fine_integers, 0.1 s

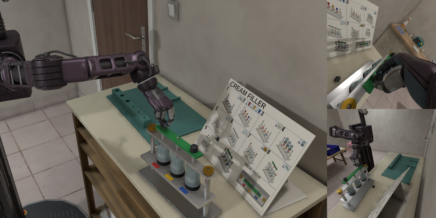R 514 -451 250, 0 1 -100, 48 -88 -1, 15, tips 13 25 104, 20 52 105, 5 53 105, -8 34 48, -18 34 44. Base. Camera 204 -1329 862, 28 81 -52, 94 -34 -1
51422,-45131,24998,-30385,-7729,3,1520,1277,2471,10435,1954,5214,10535,540,5287,10463,-829,3415,4795,-1818,3405,4365,0,0,0

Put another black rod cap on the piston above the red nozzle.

51431,-45178,24219,-30384,-7749,-27,21,1448,3854,10031,1824,4428,10261,516,4711,10277,-835,3427,4771,-1790,3408,4365,-2,4,0
